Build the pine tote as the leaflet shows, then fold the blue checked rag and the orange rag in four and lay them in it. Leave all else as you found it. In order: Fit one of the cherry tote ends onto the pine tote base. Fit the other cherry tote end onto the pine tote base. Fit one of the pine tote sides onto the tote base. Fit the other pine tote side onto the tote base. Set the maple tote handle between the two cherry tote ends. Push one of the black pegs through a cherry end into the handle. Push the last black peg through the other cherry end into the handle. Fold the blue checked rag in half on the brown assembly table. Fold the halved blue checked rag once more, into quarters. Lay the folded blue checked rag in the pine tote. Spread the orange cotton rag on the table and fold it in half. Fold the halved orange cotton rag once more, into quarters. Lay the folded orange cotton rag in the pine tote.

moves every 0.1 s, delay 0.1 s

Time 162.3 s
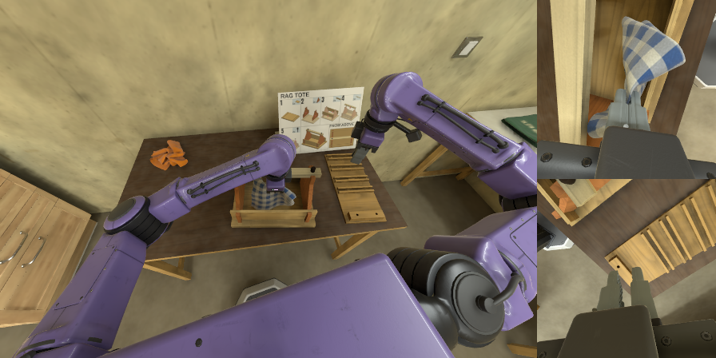C555 R568615345500600500538500592014e623577283 L503637330500598521501521402004e428599286 E483555

L500534488503500500500e494522491
L500533490504500500500e494521490
L500531494506500500500e494520490
L500529503511501500500e494519490
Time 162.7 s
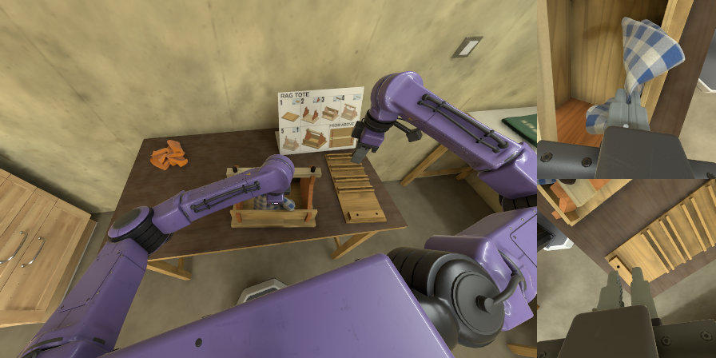C555 R568614345500600500538500592014e623577284 L503649326499597525501525403004e426608282 E483555

L500526513516501500500e496517491
L500524522520500500500e495515491
L500522526523500500500e496513492
L499519528524500500500e496510493
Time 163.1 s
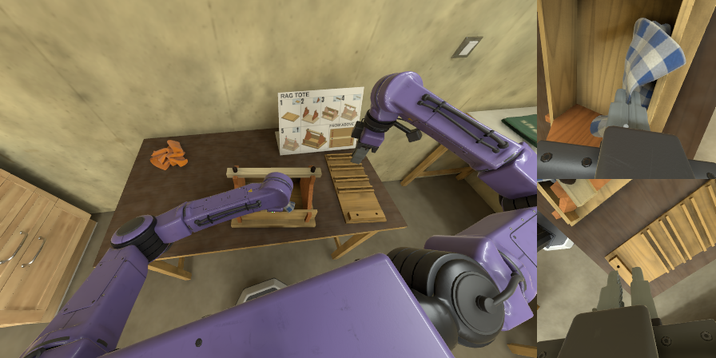C555 R568614345500600500538500592014e623577284 L503657332499591542501542409004e425613279 E483555

L499517528524500500500e496508495
L500515528521501500500e498505497
L500515528518501499500e501504498
L500516529512500499500
